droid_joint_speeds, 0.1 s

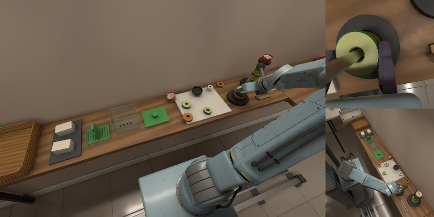R joints 94 35 42 110 9 27 103, 382 -432 68, 58 -5 -82, -9 -100 0, 56. Torso joints 471. Base. Camera 12 160 573, 60 -20 -78, -32 -95 0

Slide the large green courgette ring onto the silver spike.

[0.04, 0.02, 0.01, 0.02, 0.01, -0.02, -0.03, 0.23, 0.000, 0.000, 0.000, 0.00]
